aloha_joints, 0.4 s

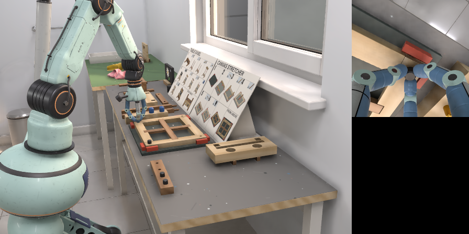R joints -44 21 118 -13 34 -36, 280 296 46, 0 0 -100, -1 100 0, 10, tips 0 -13 146, 11 7 146, -11 7 146. Torso joints 190. Base. Camera 74 -1296 585, 22 92 -32, 97 -25 -5
[-0.771, 0.364, 2.059, -0.233, 0.595, -0.623, 0.07, 0.000, -0.013, 0.146, 0.011, 0.007, 0.146, -0.011, 0.007, 0.146, 0.190, 0.000, 0.000, 0.000]

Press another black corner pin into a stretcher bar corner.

[-0.754, 0.275, 2.080, -0.210, 0.661, -0.669, 0.24, 0.000, -0.025, 0.146, 0.022, 0.013, 0.146, -0.022, 0.013, 0.146, 0.190, 0.000, 0.000, 0.000]
